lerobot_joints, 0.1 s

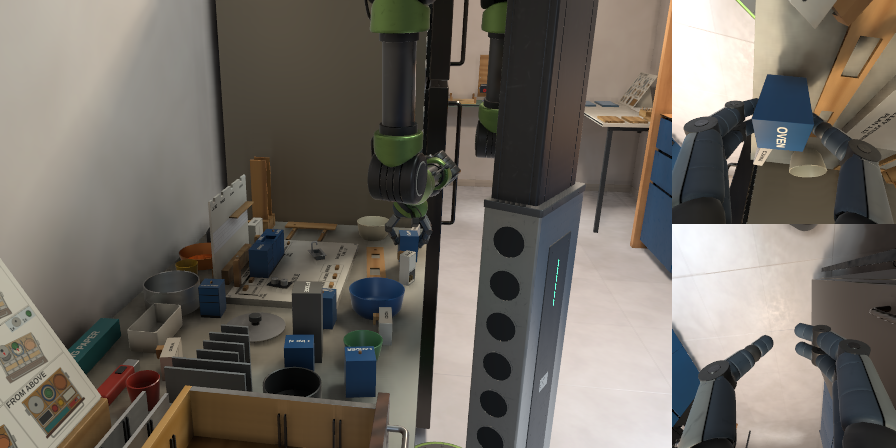R joints 67 2 97 -40 -93 -100, 172 -618 150, 0 0 -100, 88 48 0, 23, tips 0 -21 146, 12 20 147, -12 20 147. L joints -75 -5 91 -43 -89 -59, 267 -128 79, 18 -25 -95, 79 61 0, 44, tips 0 30 145, 12 -31 147, -12 -31 147. Torso joints 838. Base. Camera -543 1169 640, 60 -73 -32, -77 -63 0
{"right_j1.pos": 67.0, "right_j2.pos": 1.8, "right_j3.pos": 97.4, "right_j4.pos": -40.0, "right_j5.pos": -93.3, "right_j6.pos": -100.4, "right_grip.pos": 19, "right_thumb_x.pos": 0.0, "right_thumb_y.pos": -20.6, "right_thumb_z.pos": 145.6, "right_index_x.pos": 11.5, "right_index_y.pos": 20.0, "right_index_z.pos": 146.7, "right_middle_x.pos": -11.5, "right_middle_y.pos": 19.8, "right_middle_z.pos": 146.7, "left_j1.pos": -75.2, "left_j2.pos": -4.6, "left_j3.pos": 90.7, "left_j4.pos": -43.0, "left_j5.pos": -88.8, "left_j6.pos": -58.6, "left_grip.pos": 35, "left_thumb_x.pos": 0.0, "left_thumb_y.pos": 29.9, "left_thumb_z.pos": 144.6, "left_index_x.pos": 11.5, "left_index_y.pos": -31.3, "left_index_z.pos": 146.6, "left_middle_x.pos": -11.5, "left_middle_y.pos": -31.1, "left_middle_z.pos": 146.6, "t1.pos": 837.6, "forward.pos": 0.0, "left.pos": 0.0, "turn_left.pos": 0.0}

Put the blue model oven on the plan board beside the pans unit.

{"right_j1.pos": 67.0, "right_j2.pos": 1.8, "right_j3.pos": 97.5, "right_j4.pos": -39.9, "right_j5.pos": -93.3, "right_j6.pos": -100.4, "right_grip.pos": 19, "right_thumb_x.pos": 0.0, "right_thumb_y.pos": -20.9, "right_thumb_z.pos": 145.6, "right_index_x.pos": 11.5, "right_index_y.pos": 20.3, "right_index_z.pos": 146.8, "right_middle_x.pos": -11.5, "right_middle_y.pos": 20.0, "right_middle_z.pos": 146.9, "left_j1.pos": -74.9, "left_j2.pos": -5.5, "left_j3.pos": 96.2, "left_j4.pos": -43.0, "left_j5.pos": -92.0, "left_j6.pos": -62.0, "left_grip.pos": 23, "left_thumb_x.pos": 0.0, "left_thumb_y.pos": 8.4, "left_thumb_z.pos": 138.0, "left_index_x.pos": 11.5, "left_index_y.pos": -12.5, "left_index_z.pos": 141.7, "left_middle_x.pos": -11.5, "left_middle_y.pos": -12.2, "left_middle_z.pos": 141.6, "t1.pos": 837.7, "forward.pos": 0.0, "left.pos": 0.1, "turn_left.pos": 0.0}
